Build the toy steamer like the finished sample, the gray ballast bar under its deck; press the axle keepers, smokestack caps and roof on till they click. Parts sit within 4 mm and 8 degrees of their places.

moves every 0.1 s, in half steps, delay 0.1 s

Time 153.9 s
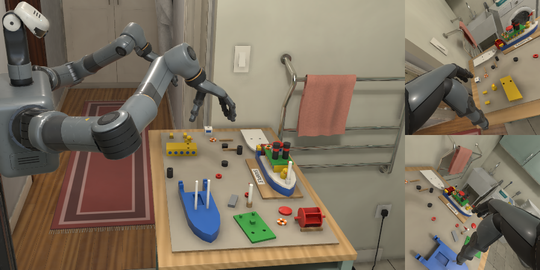C524 R512625568500600500594500535096t517487622i529606624m506607625r482607621e456602476 L466636669500600500406500465096t517513622i529394623m506393625r482393621e371636690

hold
B500500503
B500500510
B500500515
B501500511
B509500503
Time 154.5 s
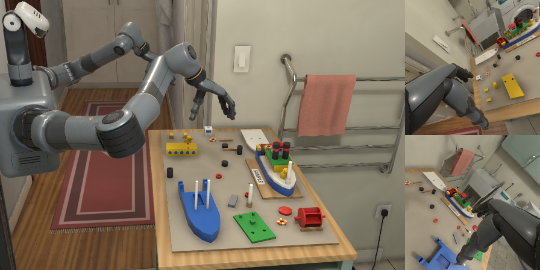C524 R512625572500600500593500537096t517487622i529606624m506607625r482607621e458602478 L462636672500600500407500463096t517513622i529394623m506393625r482393621e368636690

B524500498
B538500498
B545500499
B544500499
B535500499
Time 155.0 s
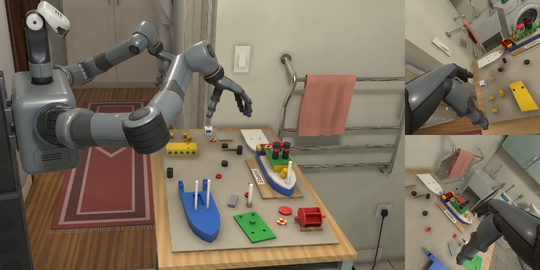C524 R528626579500600500593500537096t517487622i529606624m506607625r482607621e472602484 L479636679500600500407500463096t517513622i529394623m506393625r482393621e381636696

B519500500
B504500505
B498500516
B499500531
R498498505 L497500504 B500500546
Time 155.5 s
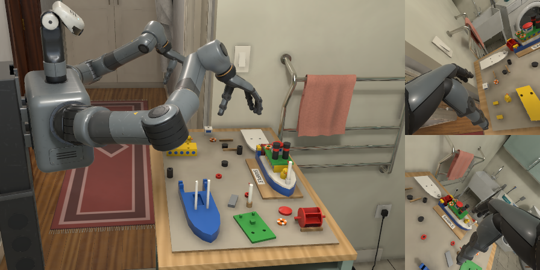C524 R533625584500600501592499540096t517487622i529606623m506607625r482607621e482601489 L481635683500600500408500460096t517513622i529394623m506393625r482393621e388636700

L508508512 B500500558
R507506510 B500500566
R496498502 B500500570
B500500572
L494498496 B500500570
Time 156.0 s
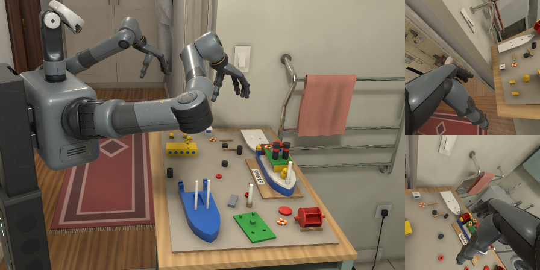C524 R526625621500600500580500560096t517487622i529606623m506607625r482607621e498602514 L452636705500600500420500440096t517513622i529394623m506393625r482393621e359636698

B500500564
L504502503 B500500555
B500500543
R500498496 L501498497 B500500530
L502498495 B500500515
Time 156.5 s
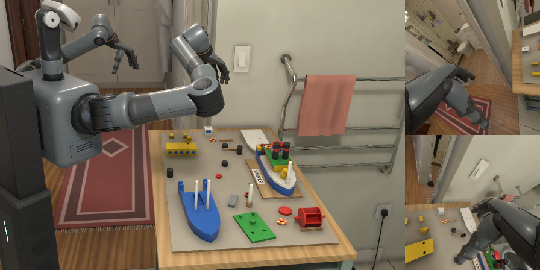C524 R511625651500600500565500576096t517487622i529606623m506607625r482607621e507602542 L421636717500600500435500424096t517513622i529394623m506393625r482393621e330636689

R504500494 L505498497
L506500499
hold
hold
hold
